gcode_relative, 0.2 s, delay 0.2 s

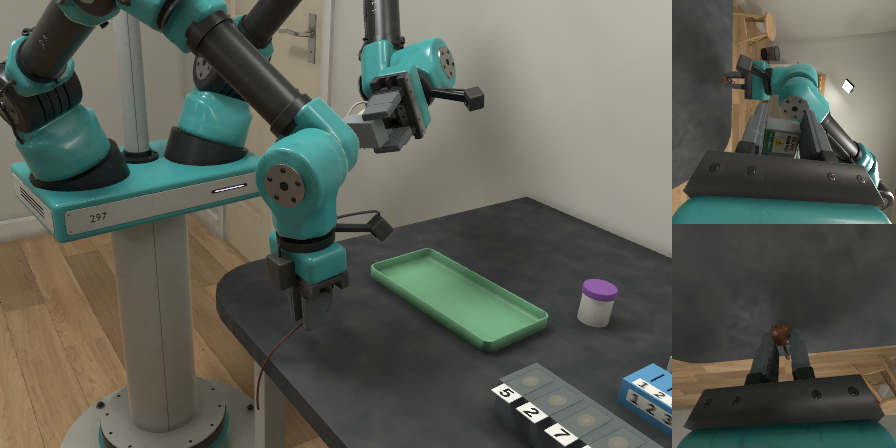R 742 -110 53, 2 10 -99, 100 -7 1, 17. L 686 48 254, 44 -86 -28, -14 -37 92, 39. Camera 1279 -539 478, -69 60 -40, 64 77 4

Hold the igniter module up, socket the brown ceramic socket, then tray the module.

T1 G91 G1 X-4.6 Y11.4 Z11.2 A7.7 B-0.7 C1.2 S0.0
T2 G91 G1 X0.0 Y0.1 Z0.0 A0.0 B0.0 C0.0 S0.8
